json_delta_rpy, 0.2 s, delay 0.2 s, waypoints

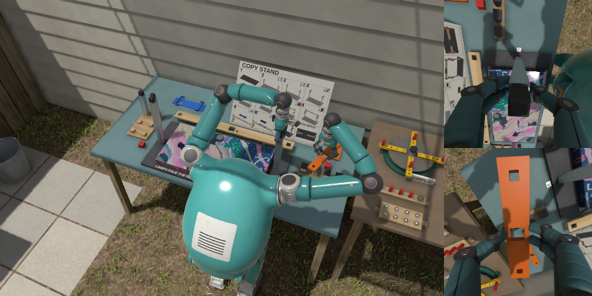R 366 -324 969, 5 -1 -100, 37 93 1, 34, tips 0 -27 145, 12 24 146, -12 24 146. L 340 -108 1026, 0 0 -100, -100 0 0, 24, tips 0 22 145, 12 -19 146, -12 -19 146. Base. Camera -854 -395 2346, 59 29 -75, 40 -92 -4

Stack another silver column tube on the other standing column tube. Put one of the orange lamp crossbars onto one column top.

{"right": {"position": {"x": 0.0, "y": 0.0, "z": 0.3}, "grip": 0.16, "thumb": {"thumb_x": 0.0, "thumb_y": 26.5, "thumb_z": -10.4}, "index": {"index_x": 0.0, "index_y": -20.7, "index_z": -6.8}, "middle": {"middle_x": 0.0, "middle_y": -20.2, "middle_z": -6.8}}, "left": {"position": {"x": 0.0, "y": 0.2, "z": -2.6}, "rotation": {"roll": -0.1, "pitch": 0.0, "yaw": 0.2}, "grip": 0.23, "thumb": {"thumb_x": 0.0, "thumb_y": 3.5, "thumb_z": 0.2}, "index": {"index_x": 0.0, "index_y": -2.7, "index_z": 0.2}, "middle": {"middle_x": 0.0, "middle_y": -2.7, "middle_z": 0.2}}, "base": {"forward": 0.1, "left": -0.4, "turn_left": 0.0}}
